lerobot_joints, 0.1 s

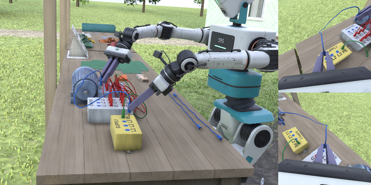R joints 96 2 -99 42 95 -46 9, 750 37 1008, 57 37 -74, 54 -84 0, 11. L joints 96 51 -100 63 115 -47 -30, 707 337 987, 58 -37 -73, -54 -84 -1, 11. Torso joints 351. Base. Camera 1062 1375 1369, -33 -90 -29, -94 32 7
{"right_j1.pos": 95.9, "right_j2.pos": 2.3, "right_j3.pos": -99.3, "right_j4.pos": 42.3, "right_j5.pos": 94.6, "right_j6.pos": -46.0, "right_j7.pos": 8.9, "right_grip.pos": 9, "left_j1.pos": 95.6, "left_j2.pos": 51.3, "left_j3.pos": -100.1, "left_j4.pos": 63.2, "left_j5.pos": 115.4, "left_j6.pos": -46.6, "left_j7.pos": -29.8, "left_grip.pos": 9, "t1.pos": 350.9, "forward.pos": 0.0, "left.pos": 0.0, "turn_left.pos": 0.0}

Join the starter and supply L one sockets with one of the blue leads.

{"right_j1.pos": 92.6, "right_j2.pos": 1.0, "right_j3.pos": -102.5, "right_j4.pos": 40.8, "right_j5.pos": 94.4, "right_j6.pos": -40.1, "right_j7.pos": 10.2, "right_grip.pos": 0, "left_j1.pos": 92.3, "left_j2.pos": 51.3, "left_j3.pos": -99.7, "left_j4.pos": 63.2, "left_j5.pos": 115.6, "left_j6.pos": -43.4, "left_j7.pos": -30.5, "left_grip.pos": 0, "t1.pos": 350.5, "forward.pos": -0.1, "left.pos": 0.0, "turn_left.pos": 0.0}
